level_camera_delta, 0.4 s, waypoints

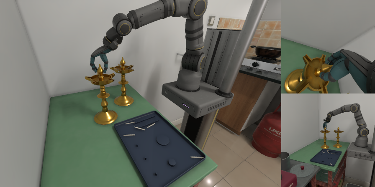R -178 192 564, 0 100 0, -99 0 16, 27, tips 13 19 104, 18 59 105, 3 58 105. Base. Camera 467, 2 48 88, 100 -4 0

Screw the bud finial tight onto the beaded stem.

R499500500499502500491t501509498i499495499m500496499 B500500500
